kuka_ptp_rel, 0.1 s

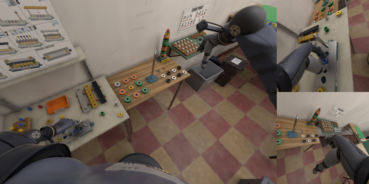R joints 66 38 -46 103 -133 97 -136, 599 -198 1188, 0 0 -100, 100 0 0, 96, tips 15 -12 123, 21 106 124, 4 106 125, -13 107 122, -28 104 102. L joints -41 16 38 113 62 -59 -50, 244 427 837, 0 0 -100, -96 28 0, 24, tips 16 -27 125, 24 -67 126, 7 -66 125, -10 -42 59, -21 -41 53. Torso joints 820. Base. Camera 121 13 1521, 57 10 -82, 18 -98 0

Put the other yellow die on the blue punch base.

L: PTP_REL {A1 -0.03, A2 0.44, A3 0.65, A4 0.58, A5 0.07, A6 -0.55, A7 1.11}
L: GRIP(24.5)
